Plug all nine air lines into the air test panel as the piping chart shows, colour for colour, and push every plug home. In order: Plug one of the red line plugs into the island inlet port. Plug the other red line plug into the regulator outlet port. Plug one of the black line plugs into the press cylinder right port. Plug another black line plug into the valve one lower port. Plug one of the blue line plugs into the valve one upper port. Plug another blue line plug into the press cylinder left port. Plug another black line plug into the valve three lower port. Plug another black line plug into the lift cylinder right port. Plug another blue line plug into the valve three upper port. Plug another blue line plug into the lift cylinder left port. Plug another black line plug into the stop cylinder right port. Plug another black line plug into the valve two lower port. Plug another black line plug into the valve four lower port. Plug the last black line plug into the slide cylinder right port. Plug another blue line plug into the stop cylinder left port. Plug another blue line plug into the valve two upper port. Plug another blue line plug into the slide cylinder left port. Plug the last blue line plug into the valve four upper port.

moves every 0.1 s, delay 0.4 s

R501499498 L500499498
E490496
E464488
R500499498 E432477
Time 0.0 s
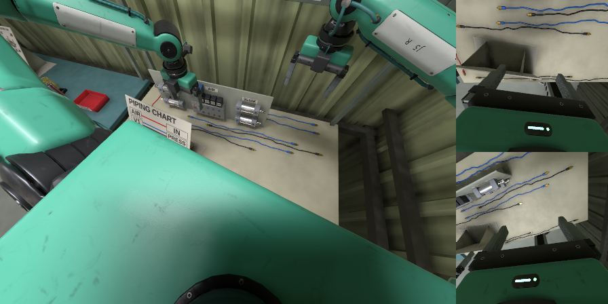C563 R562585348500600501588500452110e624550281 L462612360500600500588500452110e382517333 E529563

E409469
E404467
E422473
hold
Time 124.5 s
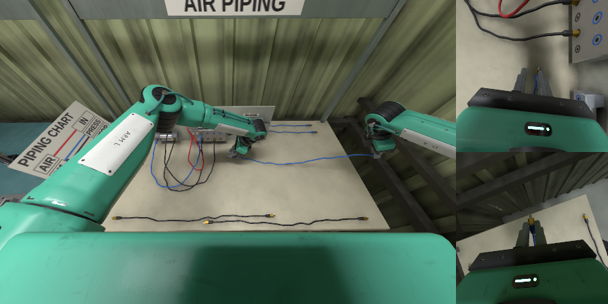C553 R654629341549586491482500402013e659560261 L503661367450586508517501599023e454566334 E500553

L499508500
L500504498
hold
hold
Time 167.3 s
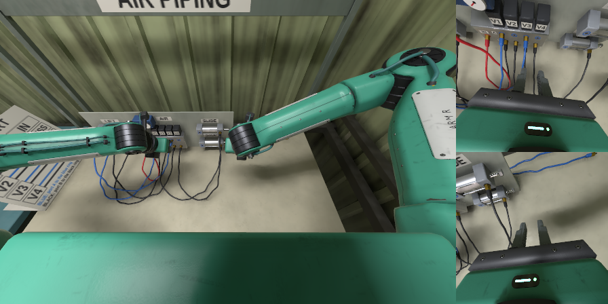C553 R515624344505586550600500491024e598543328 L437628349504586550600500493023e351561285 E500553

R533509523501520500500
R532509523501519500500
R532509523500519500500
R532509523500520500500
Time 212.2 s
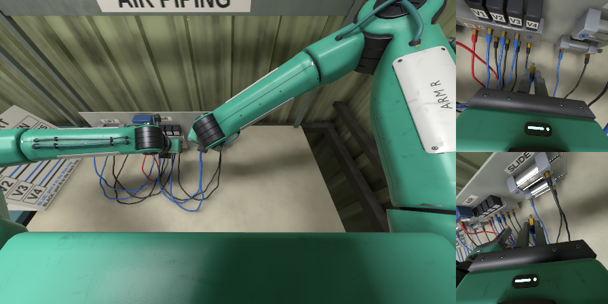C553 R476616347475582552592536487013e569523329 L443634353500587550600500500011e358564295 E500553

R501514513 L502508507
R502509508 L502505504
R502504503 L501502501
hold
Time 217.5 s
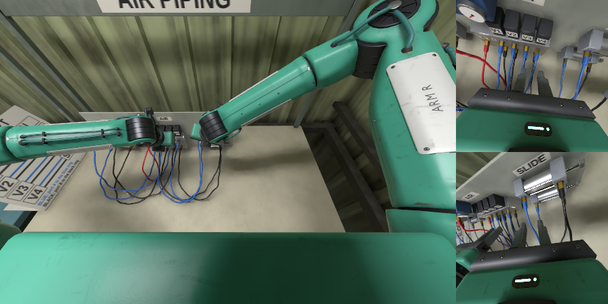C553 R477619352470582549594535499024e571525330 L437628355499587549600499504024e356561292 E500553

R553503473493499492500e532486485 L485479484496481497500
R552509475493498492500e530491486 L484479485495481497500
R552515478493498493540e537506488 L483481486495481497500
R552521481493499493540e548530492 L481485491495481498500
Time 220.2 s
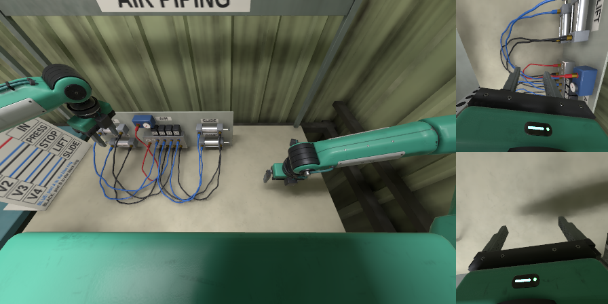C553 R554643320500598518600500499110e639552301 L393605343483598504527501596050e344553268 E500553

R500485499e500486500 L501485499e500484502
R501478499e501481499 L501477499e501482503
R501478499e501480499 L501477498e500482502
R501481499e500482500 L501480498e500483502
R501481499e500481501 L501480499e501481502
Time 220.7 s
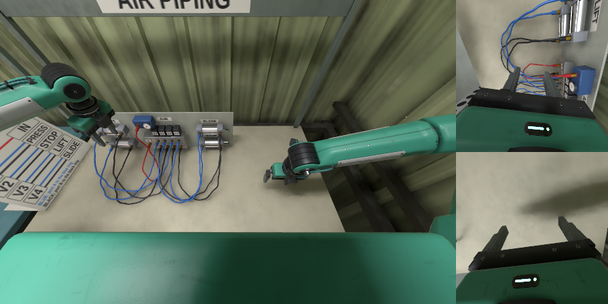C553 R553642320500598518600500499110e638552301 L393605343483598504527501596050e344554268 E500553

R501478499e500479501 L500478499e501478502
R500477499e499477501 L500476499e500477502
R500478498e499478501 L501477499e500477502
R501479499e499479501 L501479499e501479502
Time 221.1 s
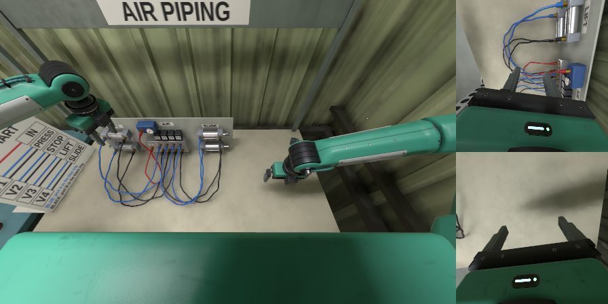C553 R554641320500598518600500499110e639552301 L393604343483598504527500596050e344554268 E500553

R501479499e500480500 L501479499e500480502
R501480499e500480501 L501480498e501480502
R500484499e498481502 L501483498e500478502
R500490499e498488502 L500489499e500485502
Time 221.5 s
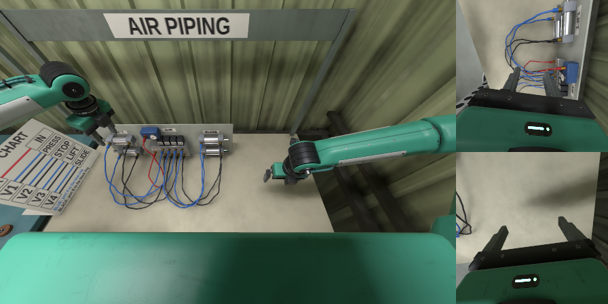C553 R553642320500598518600500499110e639553301 L393604343483598504527500596050e344554268 E500553

Le501497503
R501499499
L501499499
hold
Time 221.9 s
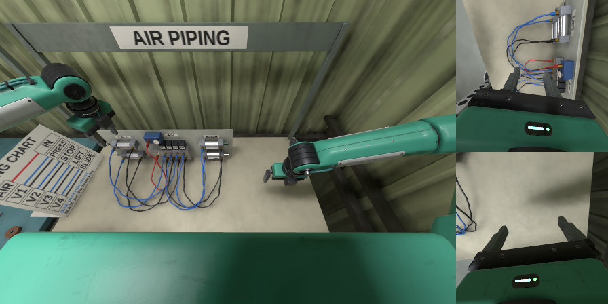C553 R553643320500598518600500499110e638553301 L393605343483598504527501596050e344554268 E500553

hold
B499502500
B496508500
B491516500
B485525500
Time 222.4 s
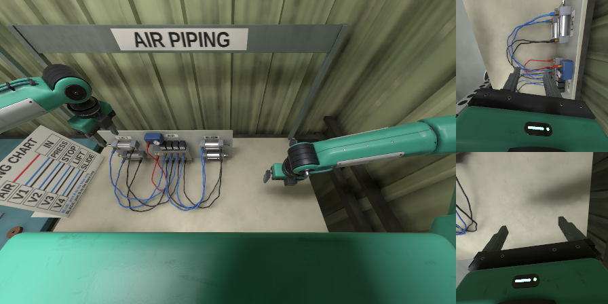C553 R554643320500598518600500499110e639552301 L393606343483598504527501596050e344554268 E500553

B480533500
B477540500
B473546500
B470552499
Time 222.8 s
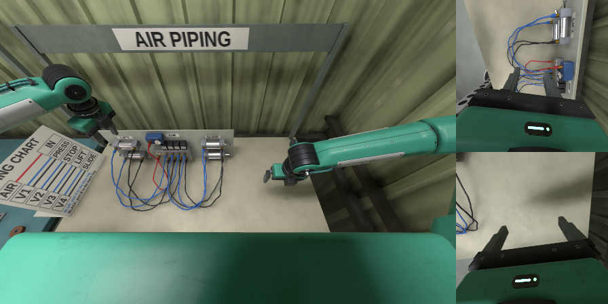C553 R553643320500598518600500499110e637552300 L393605343483598504527501596050e342553267 E500553

B468555499
B466558500
B465560500
B465560500
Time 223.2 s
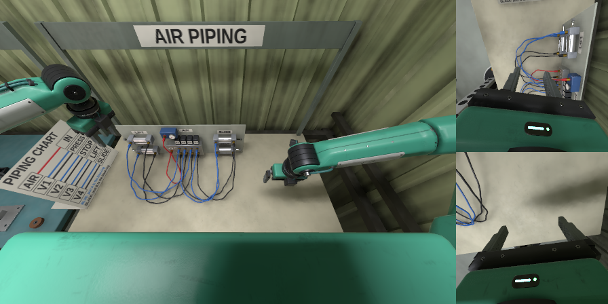C553 R553643320500598518600500499110e638552301 L393605343483598504527501596050e343554268 E500553

B467558500
B468555500
B470551499
B473547499
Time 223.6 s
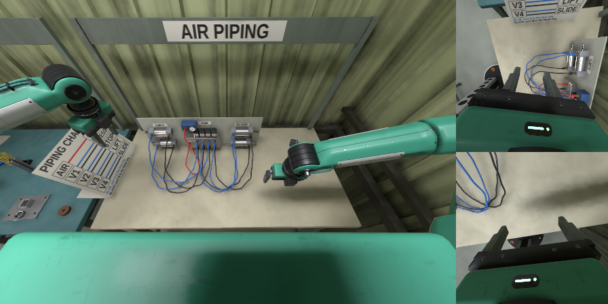C553 R554643320500598518600500499110e635552299 L393605343483598504527501596050e340554266 E500553

B476541500
B481533500
B485525500
B490517500
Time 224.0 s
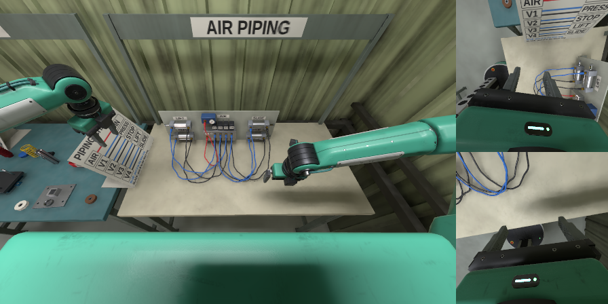C553 R554643320500598518600500499110e639552301 L393606344483598504527500596050e345554269 E500553

B495508500
hold
hold
hold
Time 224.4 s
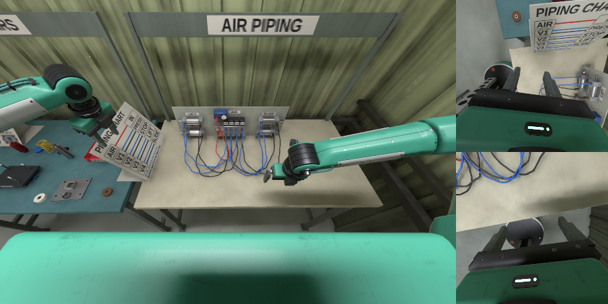C553 R554643321501598518600500499110e640552301 L394606344483599504527500596050e345554270 E500553

hold
hold
hold
hold
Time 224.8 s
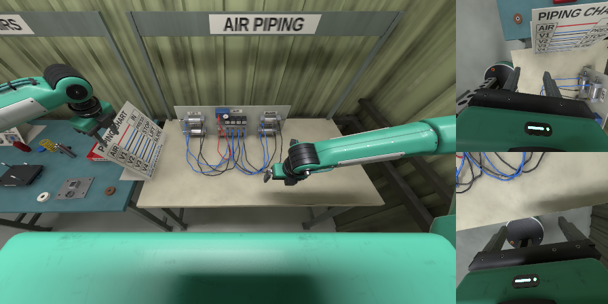C553 R554643320500598518600500499110e639552301 L393606344483598504527501596050e344553269 E500553

hold
hold
L499500501500497499474
L496500503500494497500
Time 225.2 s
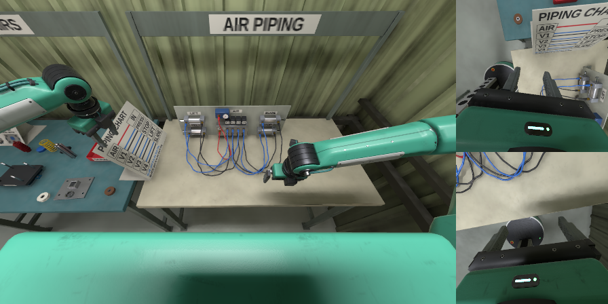C553 R554643320500598518600500499110e639552301 L393606343483598504527500596050e344554268 E500553

L492502507500490495500
L489503510499486494500
L488503513499483493500
L488503514500483493500
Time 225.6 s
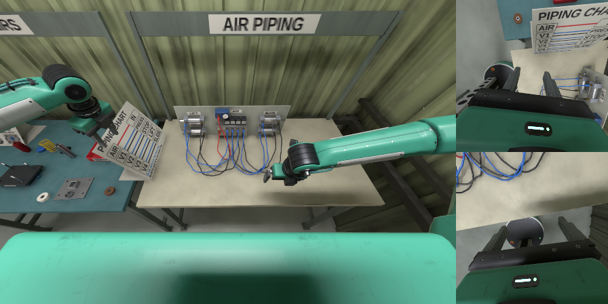C553 R554643320500598518600500499110e638552301 L393606344483599504525500597044e344554268 E500553

L488504514500483493500
L487504513499482492500
L487503513499482492500
L487503514500482492500
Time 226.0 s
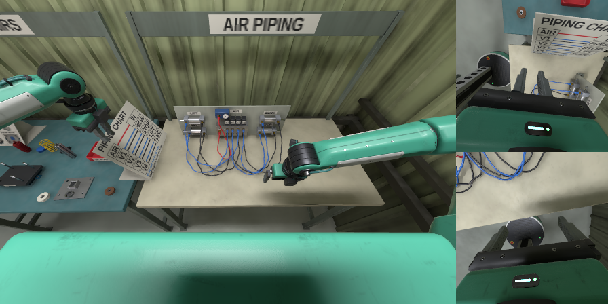C553 R554643320500598518600500499110e639552301 L388607348492600500506500600024e344554269 E500553

L487503514500482493500
L487503514500482493500
L488503515500482492500
L488504515500483492500
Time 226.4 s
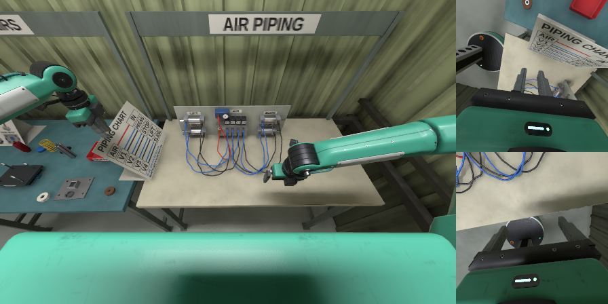C553 R554643320500598518600500499110e639552301 L382609355504600498479503598024e344555269 E500553

L487503515499483493500e502500508
L487503515499482493500e503500508
L487503515500482493500e503502508
L487503515500482493500e503503507
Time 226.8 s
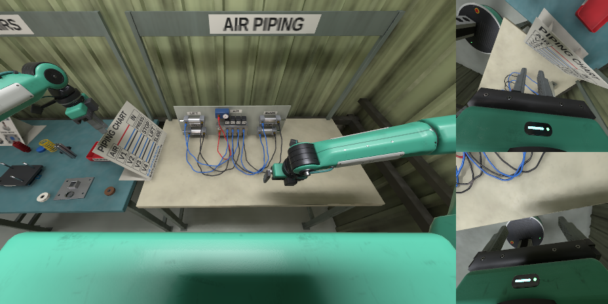C553 R554643320500598518600500499110e639552301 L376612362517599500452508587024e345557271 E500553

L487502515500482492500e503502508
L487503515500482492500
L487503515499483493500
L487502516499482493526
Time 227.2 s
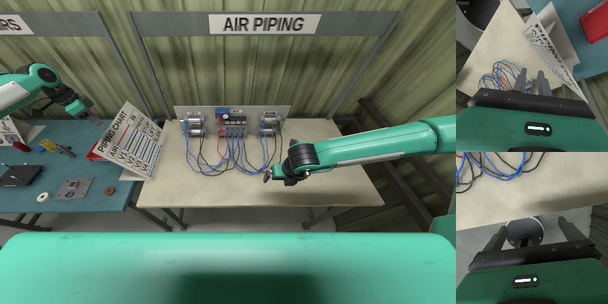C553 R554643320500598518600500499110e639552301 L371613368526596504434515574024e346557273 E500553

L487502516500482493500
L487503515500482492500
L487502515500482492500
L487503516500482493500
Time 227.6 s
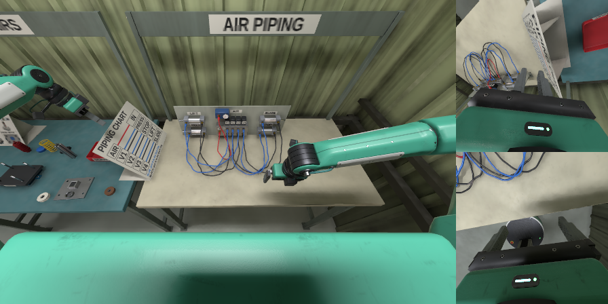C553 R554643320500598518600500499110e639552301 L364615377536592512418526551024e347559277 E500553

L489505514500483493500
L493508513500483493500
L498511510499486494500
L503513507500490496500
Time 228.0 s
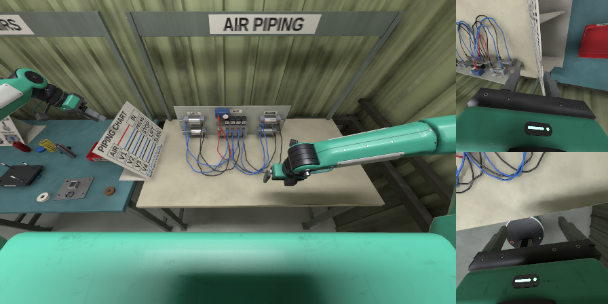C553 R554643320500598518600500499110e639552301 L358617383542588521411535530050e348561279 E500553

L504511503500494498500
L503506501500497499500
L502502499
L502500499
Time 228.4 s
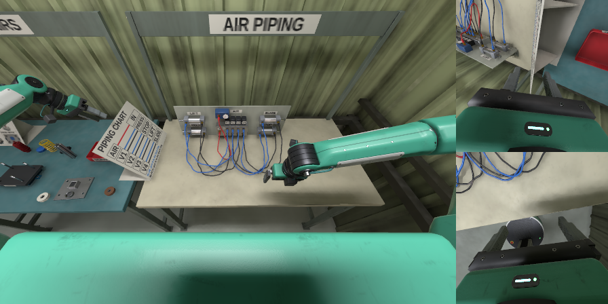C553 R554643320500598518600500499110e639552301 L355621389545584530411544508050e350563281 E500553

hold
hold
hold
hold
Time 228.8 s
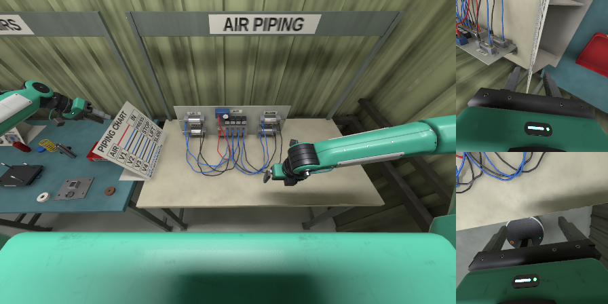C553 R554643320500598518600500499110e639552301 L356625390545583533412547502050e350565281 E500553

L501498498
hold
L501498498
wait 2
L504504501
L508511503
L512519506e507505512
L514522508
L514521508
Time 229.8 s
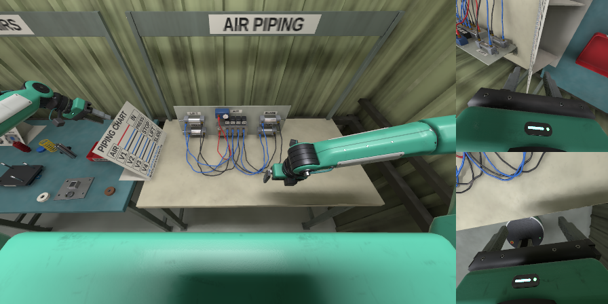C553 R554643320500598518600500499110e639552301 L356625390545583533411546502050e350565281 E500553

L512519507
L509513504
L506507502
hold
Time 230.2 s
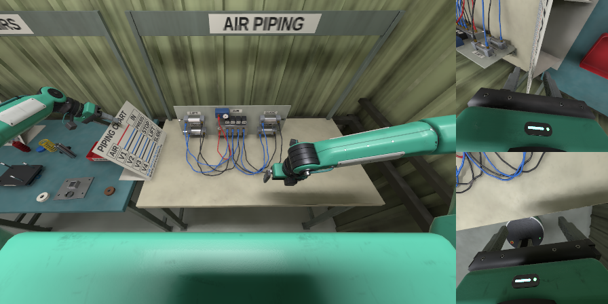C553 R554643320500598518600500499110e639552301 L360633393545583533411546503050e352567285 E500553

hold
L501498499500499500460
L501498499500499500460
L501498499500500500460
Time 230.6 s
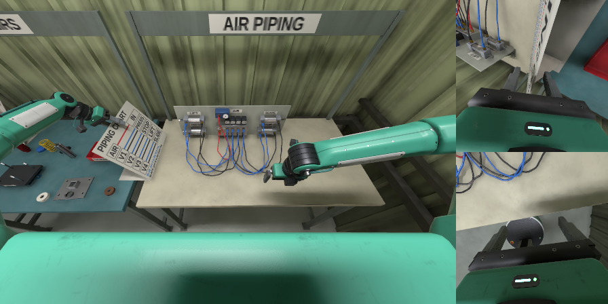C553 R554643320500598518600500499110e639552300 L363639396545583533411546503050e354570288 E500553

L501498498501500500471
hold
L501499498500500500500
L501498499
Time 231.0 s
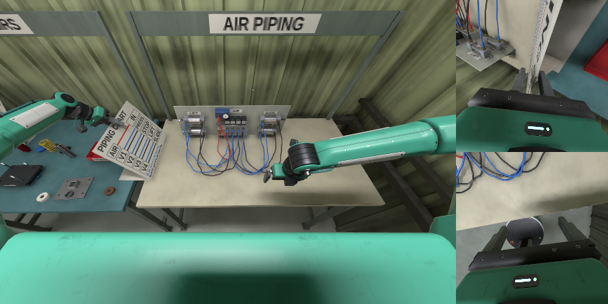C553 R554643320500598518600500499110e639552301 L363639396544583533411547502010e354570288 E500553

L502495500
L502491499
L502486499
L501484498
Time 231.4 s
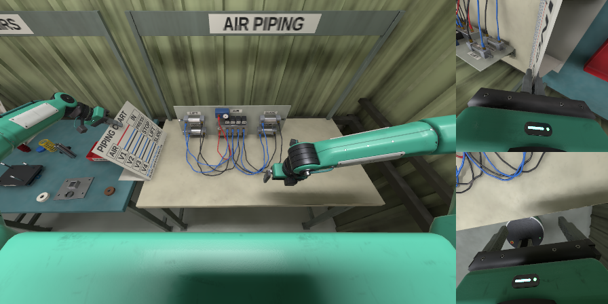C553 R554643320500598518600500499110e639552301 L363639395545583533412547502003e354570288 E500553

L501487498
L501492498
hold
hold
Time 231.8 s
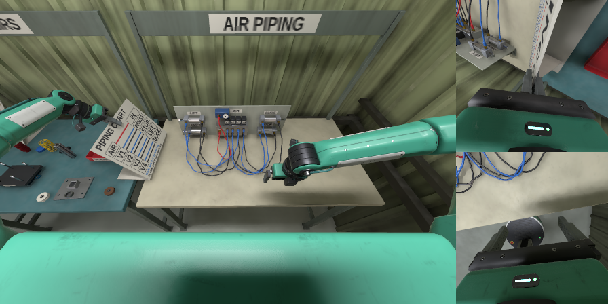C553 R554643320500598518600500499110e639552300 L363635396544583533411546502003e354569287 E500553

hold
L504493494500501500500
L508487489500502500500
L512479481500504499500
L516475475500507499500
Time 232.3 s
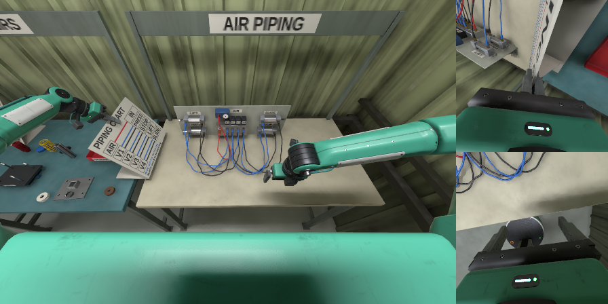C553 R554643320500598518600500499110e639552300 L363633395544583533411546502003e353568286 E500553

L517476470500510500500
L518480467501513500500e491492483
L518486465500516499500e493494485
L517491464500518499500e494494486
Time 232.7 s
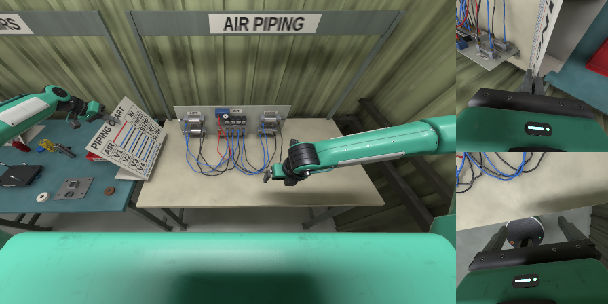C553 R554643320500598518600500499110e639552300 L367628390546583531412546506003e349565280 E500553

L516493463500520499500e495497487
L516492463500520499500
L517492462500520499500
L519493462500520500500
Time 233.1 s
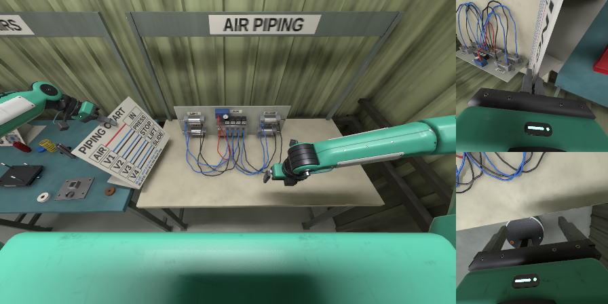C553 R554643320500598518600500499110e639553301 L373622378550583523414546521003e346563273 E500553

L519493462500519500500
L520494463500519499500
L524495467500520499500
L531497473499520499500
